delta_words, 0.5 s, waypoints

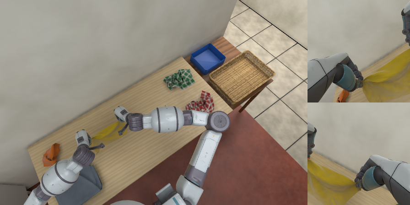R -262 1171 447, -21 98 5, -57 -17 81, 0, tips 19 55 153, 30 65 155, 3 60 154. L -460 1177 312, -10 98 14, 56 17 -81, 0, tips 20 -47 154, 31 -63 155, 3 -60 154. Base. Camera 1500, -3 90 43, 100 4 0

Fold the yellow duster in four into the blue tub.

R left 40 up 7 away 55 tipaway 0 open 1t507537482i499476488m503489494 L left 36 down 10 away 55 tipaway 0 open 1t506461482i498525488m504511494 B500500500
